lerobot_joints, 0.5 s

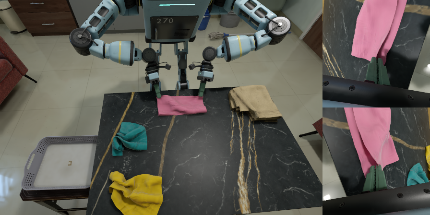R joints 98 42 -103 128 -163 71 9, 474 -107 783, 65 21 -73, 75 -2 66, 2. L joints 109 40 -116 128 -164 68 18, 473 118 778, 65 -20 -73, -74 0 -67, 2. Torso joints 377. Base. Camera 1043 -139 1471, -58 5 -81, 7 100 1
{"right_j1.pos": 98.4, "right_j2.pos": 41.5, "right_j3.pos": -102.9, "right_j4.pos": 128.0, "right_j5.pos": -162.8, "right_j6.pos": 70.8, "right_j7.pos": 9.1, "right_grip.pos": 2, "left_j1.pos": 108.9, "left_j2.pos": 40.2, "left_j3.pos": -115.9, "left_j4.pos": 128.3, "left_j5.pos": -164.1, "left_j6.pos": 67.5, "left_j7.pos": 17.8, "left_grip.pos": 2, "t1.pos": 376.7, "forward.pos": 0.0, "left.pos": 0.0, "turn_left.pos": 0.0}

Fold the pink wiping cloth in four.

{"right_j1.pos": 98.4, "right_j2.pos": 41.7, "right_j3.pos": -102.7, "right_j4.pos": 128.7, "right_j5.pos": -160.6, "right_j6.pos": 71.1, "right_j7.pos": 8.7, "right_grip.pos": 0, "left_j1.pos": 109.1, "left_j2.pos": 40.9, "left_j3.pos": -115.8, "left_j4.pos": 129.0, "left_j5.pos": -161.5, "left_j6.pos": 66.6, "left_j7.pos": 17.2, "left_grip.pos": 4, "t1.pos": 376.7, "forward.pos": 0.0, "left.pos": 0.0, "turn_left.pos": 0.0}
